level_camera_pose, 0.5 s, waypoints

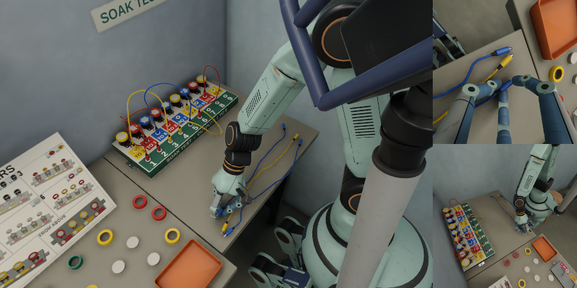R -8 761 394, -25 90 -35, -97 -22 12, 18, tips 0 -15 148, 22 10 146, -11 3 147. Base. Camera 781, -2 76 65, 100 3 0
R498690348475590465403478512018t500500500i500500500m500500500 B500500500

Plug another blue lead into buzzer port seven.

R498690349465579450406469517001t500511495i500503501m504507497
